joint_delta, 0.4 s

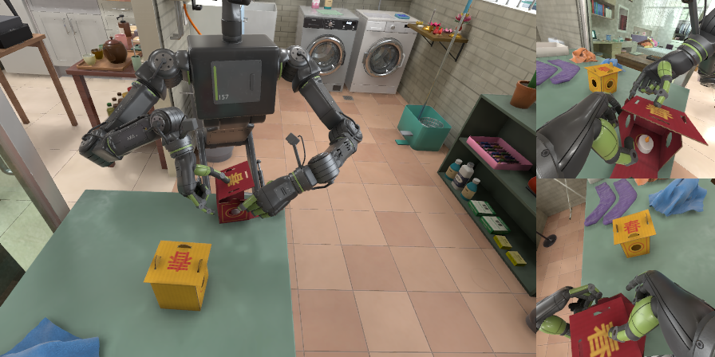R joints 43 44 -36 126 51 -89 115, 466 -121 106, 13 75 -65, 72 -53 -46, 53, tips 16 0 124, 15 92 125, 6 43 74, -10 40 66, -21 39 60. L joints 56 23 -54 82 101 -61 1, 475 -47 80, -48 -53 -70, -65 75 -13, 28, tips 16 -17 107, 16 -77 108, 6 -44 74, -10 -40 66, -21 -39 60. Torso joints 333. Base. Camera 1010 -165 619, -73 24 -64, 27 96 6

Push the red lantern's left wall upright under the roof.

R494504496502489504495483t490515500i500500500m500500500r500500500l500500499 L500499500498501499499499t500500500i500500500m500500501r500500500l501500499 B500500500
